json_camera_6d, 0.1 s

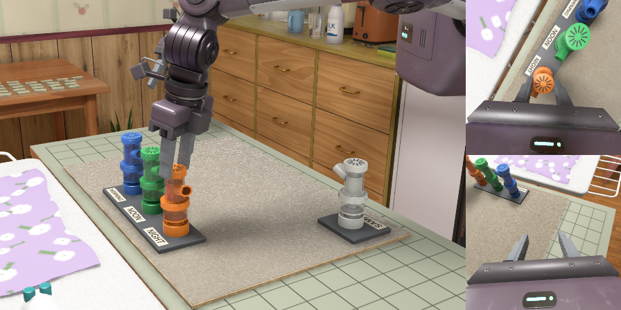R -164 -167 1444, -37 87 -33, -86 -18 48, 58. L -97 19 1015, -16 89 42, 52 -29 81, 40. Base. Camera 1371, 1 -94 -35
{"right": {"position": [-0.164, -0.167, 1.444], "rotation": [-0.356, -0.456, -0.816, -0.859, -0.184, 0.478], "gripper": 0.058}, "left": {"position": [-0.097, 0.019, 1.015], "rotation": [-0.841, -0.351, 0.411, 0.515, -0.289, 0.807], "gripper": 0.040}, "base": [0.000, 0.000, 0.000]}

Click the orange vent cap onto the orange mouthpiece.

{"right": {"position": [-0.164, -0.167, 1.444], "rotation": [-0.356, -0.457, -0.815, -0.859, -0.183, 0.478], "gripper": 0.058}, "left": {"position": [-0.098, 0.019, 1.015], "rotation": [-0.841, -0.353, 0.411, 0.516, -0.289, 0.807], "gripper": 0.054}, "base": [0.000, 0.000, 0.000]}
